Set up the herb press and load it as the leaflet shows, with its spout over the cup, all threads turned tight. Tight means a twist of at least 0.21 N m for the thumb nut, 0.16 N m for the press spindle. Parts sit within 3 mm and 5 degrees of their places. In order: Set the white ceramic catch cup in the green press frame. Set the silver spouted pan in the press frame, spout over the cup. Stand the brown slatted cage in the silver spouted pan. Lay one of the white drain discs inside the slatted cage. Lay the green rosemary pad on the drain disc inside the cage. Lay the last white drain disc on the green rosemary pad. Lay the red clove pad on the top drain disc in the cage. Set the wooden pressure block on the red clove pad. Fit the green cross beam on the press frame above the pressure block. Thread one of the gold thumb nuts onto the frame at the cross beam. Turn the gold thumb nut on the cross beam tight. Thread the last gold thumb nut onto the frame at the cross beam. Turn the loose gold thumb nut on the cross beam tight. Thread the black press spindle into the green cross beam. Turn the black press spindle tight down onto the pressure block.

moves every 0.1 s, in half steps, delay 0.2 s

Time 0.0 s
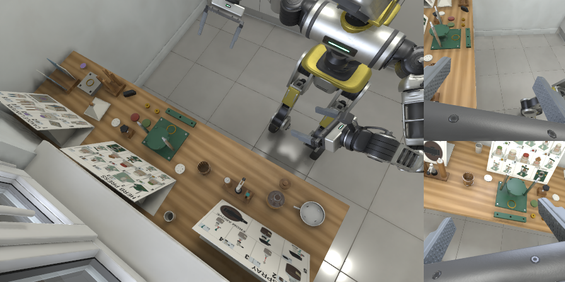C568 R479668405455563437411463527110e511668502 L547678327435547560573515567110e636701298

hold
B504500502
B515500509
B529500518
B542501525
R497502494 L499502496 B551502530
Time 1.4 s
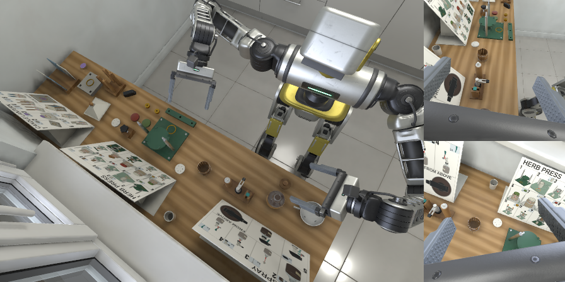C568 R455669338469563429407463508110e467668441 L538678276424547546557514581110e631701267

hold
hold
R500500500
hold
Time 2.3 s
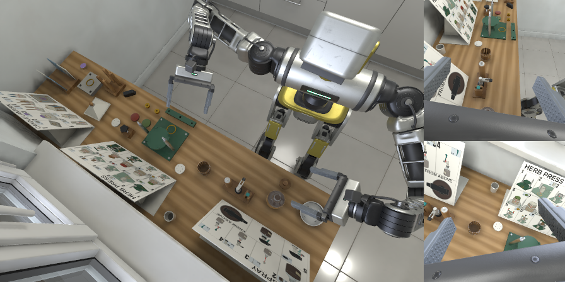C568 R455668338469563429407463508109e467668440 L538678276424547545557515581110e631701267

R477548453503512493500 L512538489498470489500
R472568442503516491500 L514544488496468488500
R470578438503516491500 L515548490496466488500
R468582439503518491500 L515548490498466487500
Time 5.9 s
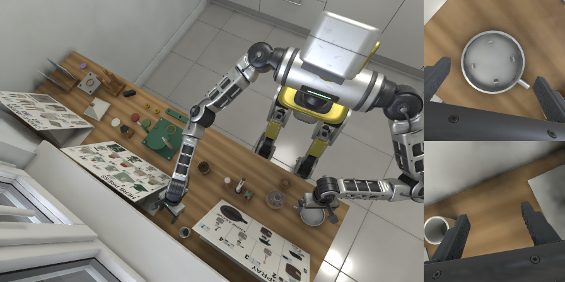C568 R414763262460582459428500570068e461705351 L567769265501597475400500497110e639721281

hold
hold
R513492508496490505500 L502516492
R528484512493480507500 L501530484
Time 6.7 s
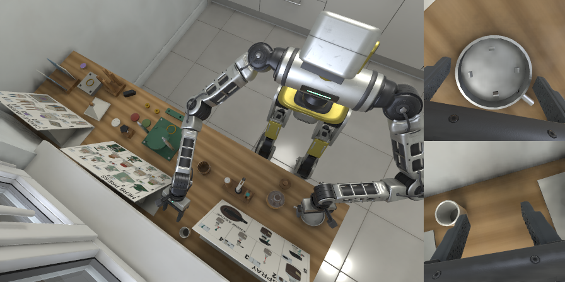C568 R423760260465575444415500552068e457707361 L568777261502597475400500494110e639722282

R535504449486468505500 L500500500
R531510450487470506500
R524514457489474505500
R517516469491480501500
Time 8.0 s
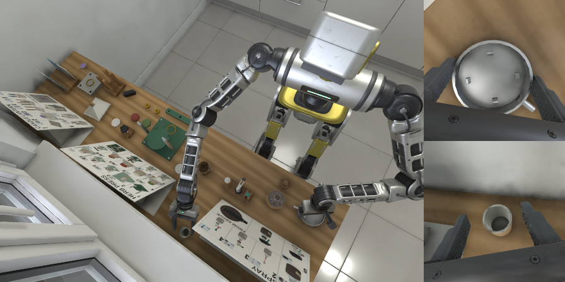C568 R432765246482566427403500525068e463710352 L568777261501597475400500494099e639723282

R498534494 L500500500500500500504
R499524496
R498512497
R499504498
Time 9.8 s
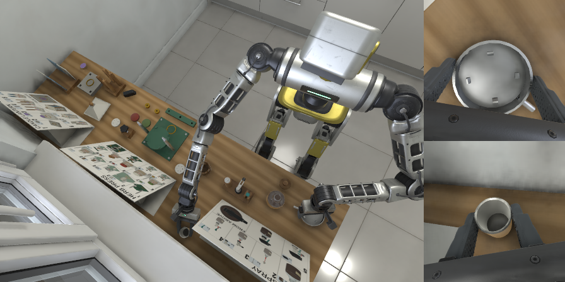C568 R432773244481566427403500525044e469712346 L568777261501597475400500494099e639723282

R489468566 L496426481500516500500
R492460581 L496414462502528499500
R507450580 L495408447500536500500
R523438569 L495412440500536500500
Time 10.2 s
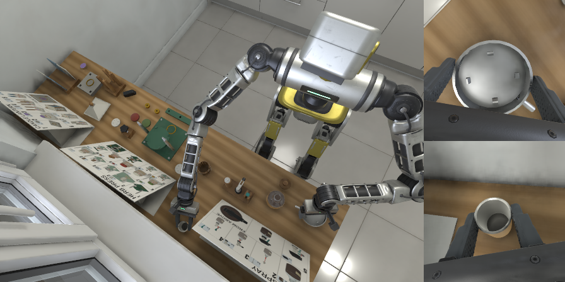C568 R430768255481566427403500525044e458711365 L567766258499597475400500503099e639717278

R542430554 L495420436500534500500
R555424537502502499500 L496430437500532500500
R562422523e484474530 L496454449500526500500
R568422514 L497478463500516500500
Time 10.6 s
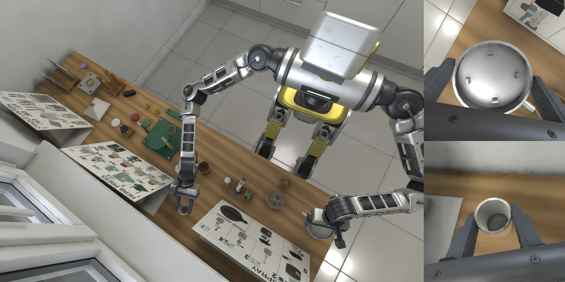C568 R436754269481566427403500525044e451706381 L566747245493597477405500530099e639707272

R571422504 L498494482498508501500
R573422496
R575424489500502500500 L500500500500500500500
R574426483 L500500500
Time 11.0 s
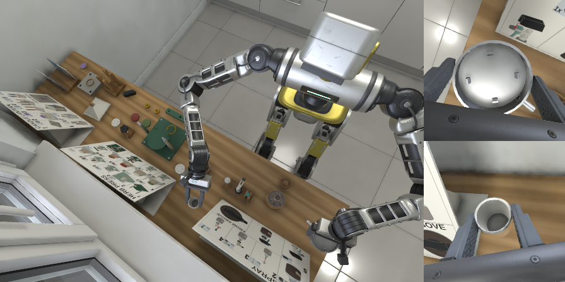C568 R451737272480566427403500526044e450702382 L565742238490597477408500540099e639705271

R575430478
R576434477
R574440473
R568448472
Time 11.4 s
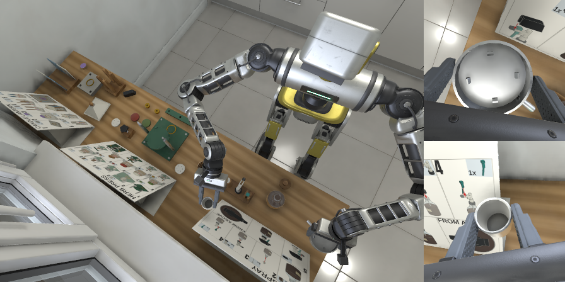C568 R470720267480566428404500527044e451702370 L565742238490597478408500540099e639705271

R553468475e517490447
R536488482497502499500e513494467
R516498491
R506500498500500500500
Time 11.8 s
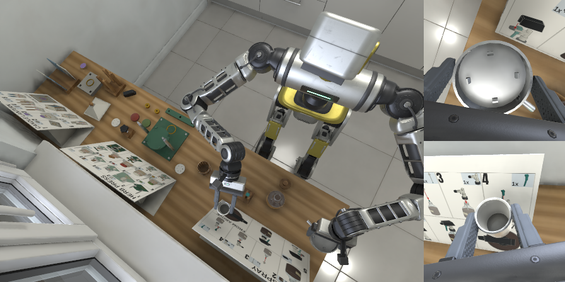C568 R482712262479566427404500528044e455700358 L565742238490597478408500540099e639705271

R500500500
hold
hold
hold
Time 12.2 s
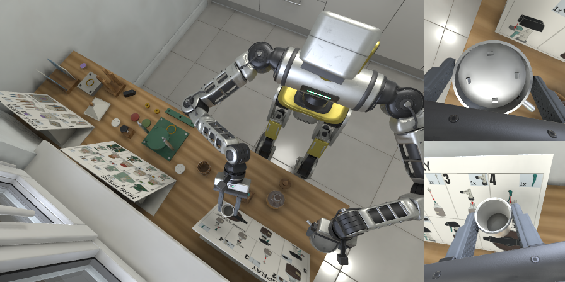C568 R483712261479566427404500528044e455700357 L565743238490597478408500540099e639705271

Re494488502
Re485464503
Re481446504
R501500502e480440506
Re487442502
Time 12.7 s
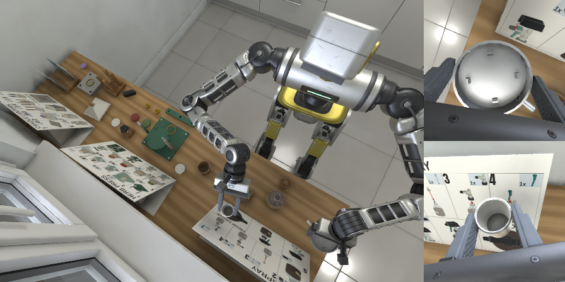C568 R483712261479565427404500528044e453693358 L566743238490597478408500540099e639705271

Re489442502
Re491442504
Re494440502
Re499442498 Le497504499
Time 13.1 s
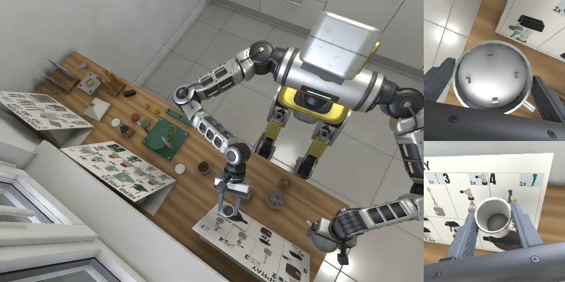C568 R483712262479565427404500528044e450681359 L565742238490597478408500540099e639705271

Re502444499
Re505444497
Re506446498
Re506462498
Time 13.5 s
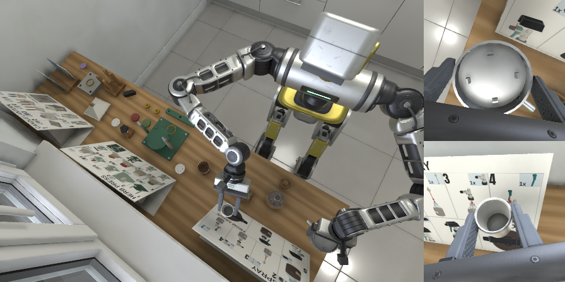C568 R483712262479565427404500528044e450668358 L565742238490597478408500540099e639705271

hold
hold
hold
hold
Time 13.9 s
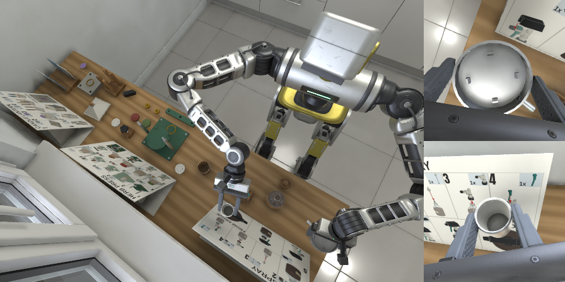C568 R483712262479565427404500528044e451663358 L565743238490597478408500540099e639705271

B500500502
B500500507
B500500514
B500500521
R502500499 L503500501 B500500529
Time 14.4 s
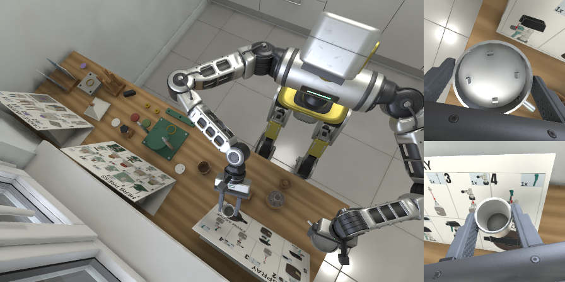C568 R484712260480565427404500526044e451663355 L567742238490597478408500539099e641705272

B500500536
B500500542
L500498500 B500500548
R502500499 B500500555
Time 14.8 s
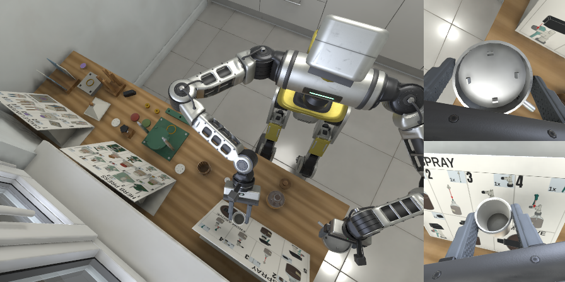C568 R498712251488566425401500515044e454663342 L583743239493597477404500528099e651705280

R502498499500498500500 B500500560
B500500565
R500498500 B500500569
L502500501 B500500573
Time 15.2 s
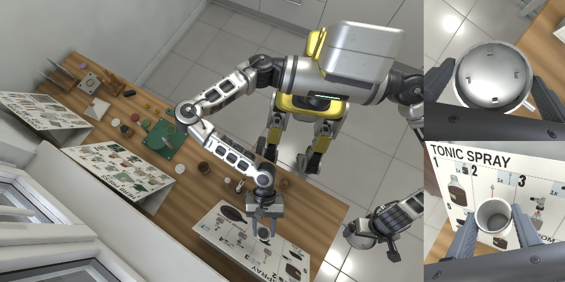C568 R521712239503566425400500496044e462663321 L607743242497597476400500510099e667705296

B500500576
B500500578
L500498500 B500500580
B500500581
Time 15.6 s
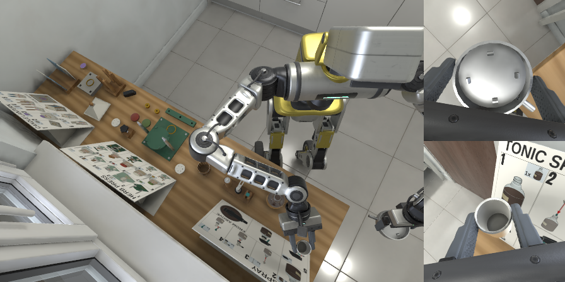C568 R550712231518566427403500476044e477663296 L633743252502597476401500489099e682705320

B500500582
B500500582
B500500581
B500500579
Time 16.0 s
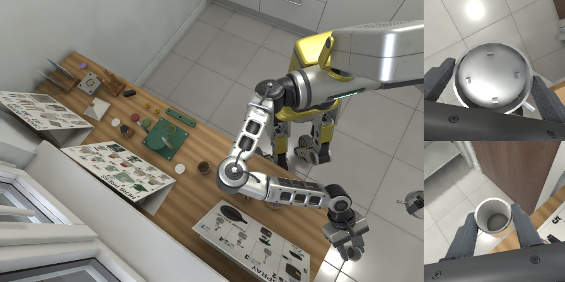C568 R586712229536566434412500453044e499663274 L661743271508597477406500465099e692705349

B500500577
B500500575
B500500571
B500500567
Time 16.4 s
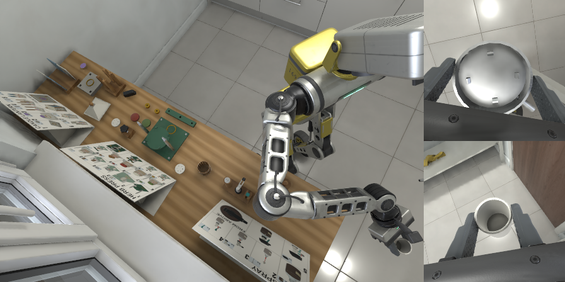C568 R620712237551566444426500433044e525663259 L683743295514597480418500443099e694705378

L498498499 B500500562
B500500557
B500500552
B500500546
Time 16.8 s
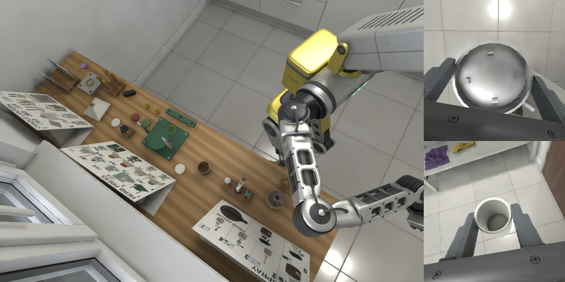C568 R646712249561566456441500419044e547663252 L697743319517597483431500428099e691705401

B500500539
R498500499 B500500533
L499500499 B500500526
R497500500 B500500518
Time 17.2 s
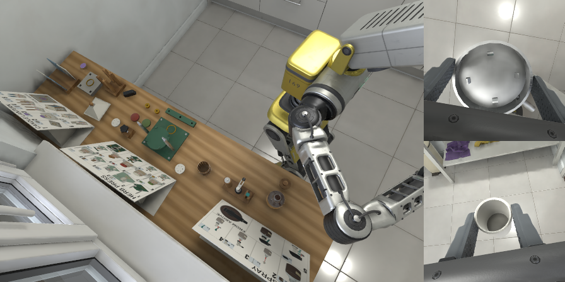C568 R663712260567566464453500412044e563663250 L703743336520597485441500419099e686705416

B500500511
R497500497 L500498497
hold
hold
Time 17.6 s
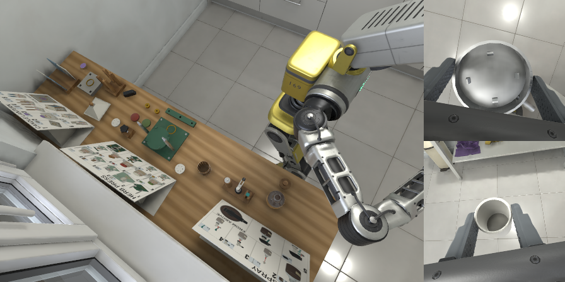C568 R668712264568566468457500410044e567663249 L704743342520597486445500416099e685705420

R500500500500502500500
hold
hold
hold
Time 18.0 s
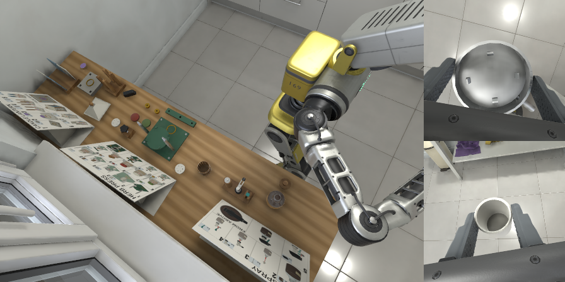C568 R667712264568566467456500410044e567663249 L704743342520597486445500416099e685705419

B498500500
B493500499
B486500498
B478500498
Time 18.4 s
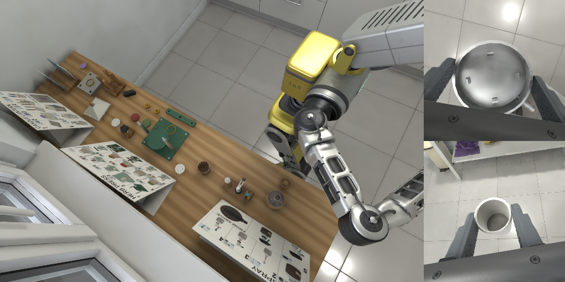C568 R667713264568566467456500410044e566663250 L703743342520597486445500416099e684705420

B471500497
B465500496
B460500495
B454500495
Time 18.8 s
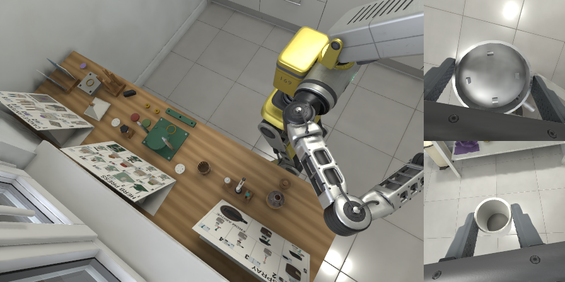C568 R656712271568566466455500410044e555663257 L694743349520597486444500417099e675705426

B449500495
B444501494
B440501493
B437500493
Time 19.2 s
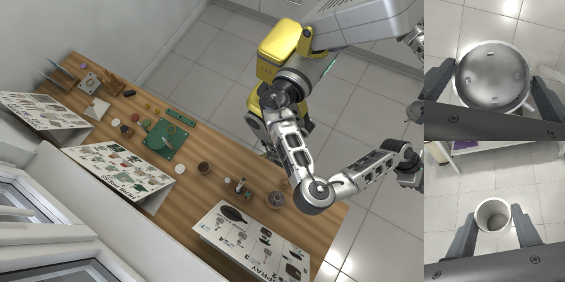C568 R637712283567566465454500411044e536663272 L676743360520597486443500418099e658705438

B434500493
B431501492
B430501492
B430500492
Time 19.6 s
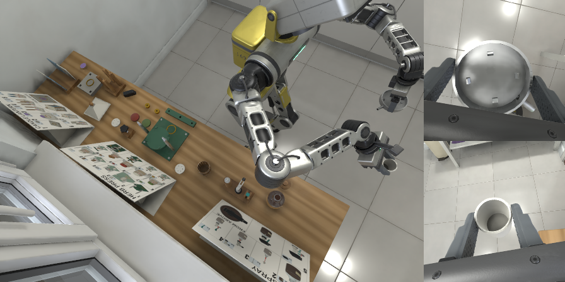C568 R608712303566566464452500412044e510663291 L649743378520597485441500419099e637705455

B430500493
B430500493
B431501492
B434501492
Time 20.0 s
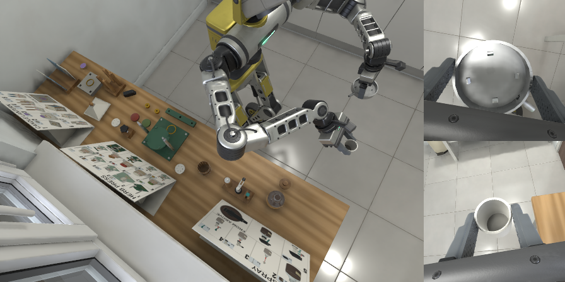C568 R585712319565566462450500413044e484663312 L628743394519597485439500421099e614705473

B437501493
B440500494
B444500494
B449500494
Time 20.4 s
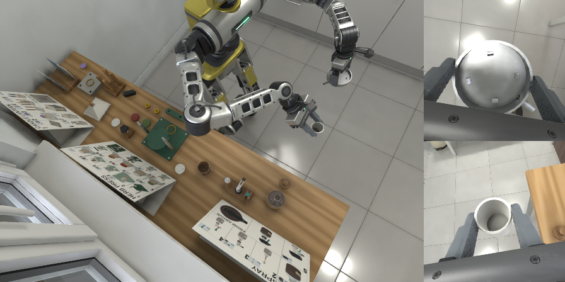C568 R562712336565566461448500415044e460663331 L606743410519597484438500422099e594705489

B454500495
B459500496
B465500496
B472500497
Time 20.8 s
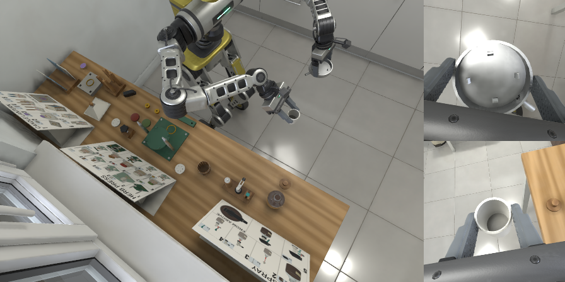C568 R544712350564565460447500415044e443663346 L590742423519597484436500423099e579705502

B479500498
B486500498
B493500499
B498500498
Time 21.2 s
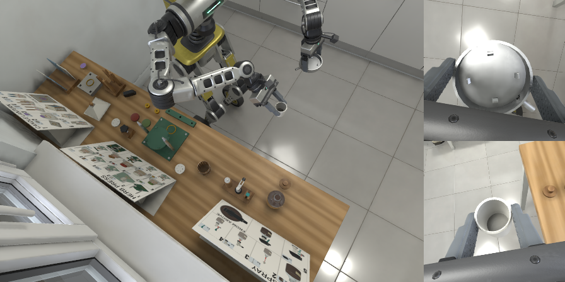C568 R536712356564565459446500416044e435663353 L582742429519597484436500423099e572705508

B500500493
B500500485
B500500478
R498500499 L498498499 B500500470
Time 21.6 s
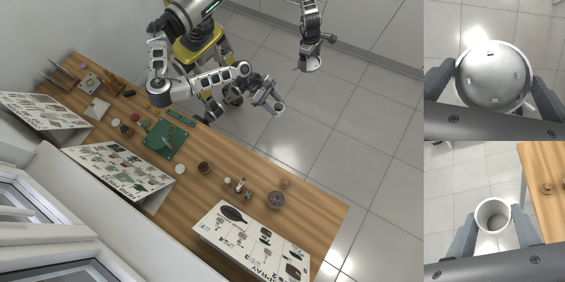C568 R533712354563566458444500417044e432663354 L581743426518597484434500425099e573705506

R498500499 B500500463
B499500456
L498498499 B499500450
B500500444
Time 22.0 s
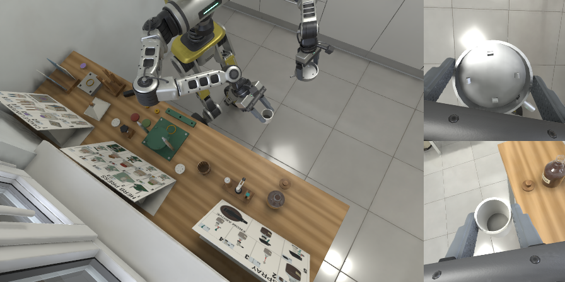C568 R517712345557566450434500425044e418663357 L573743410516597481425500434099e575705492

R498500499 B500500439
B500500434
B500500429
B500500426
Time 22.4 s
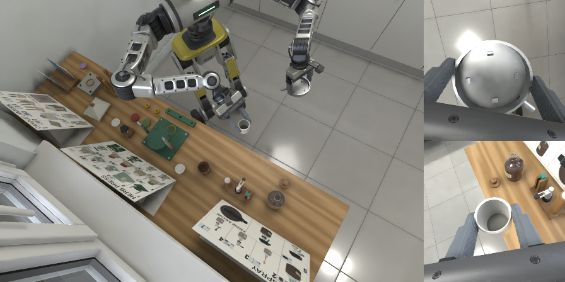C568 R494712337547566441422500437044e397663367 L561743391513597479415500448099e576705470

L498500499 B500500423
B500500421
B500500419
L500498500 B500500419
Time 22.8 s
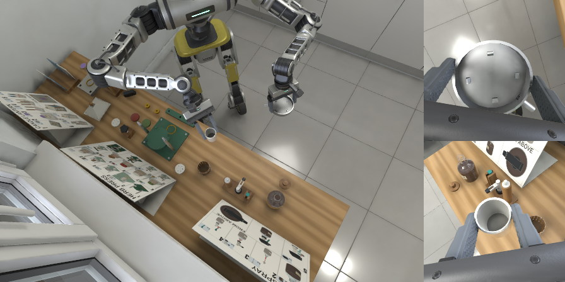C568 R460712332532566432410500457044e373663384 L538743369507597477405500469099e571705441

B500500419
B500500419
B500500420
B500500423
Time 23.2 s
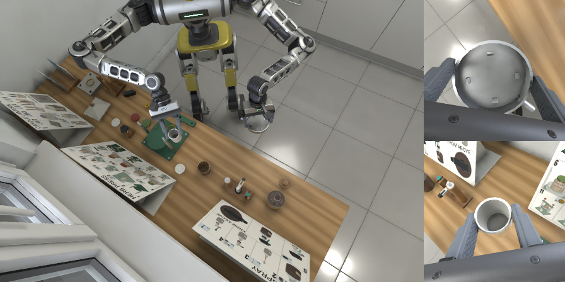C568 R424712335514566426402500481044e353663407 L509743352501597476400500494099e559705413

B500500426
B500500430
B500500434
B500500439
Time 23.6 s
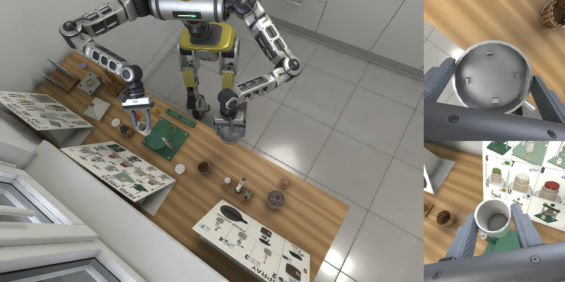C568 R390712348495566425400500507044e340663433 L475742342495597476402500520099e542705391

B500500444
L502500499 B500500449
B500500456
L503498501 B500500463
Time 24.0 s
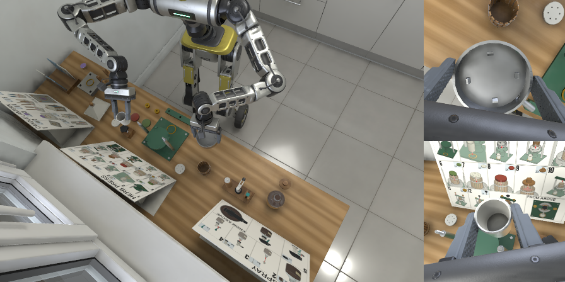C568 R371712359484566426402500522044e334663454 L455743341491597477406500534099e526705377

B500500470
R502500499 B500500477
B500500485
R502500499 L503500500 B500500492
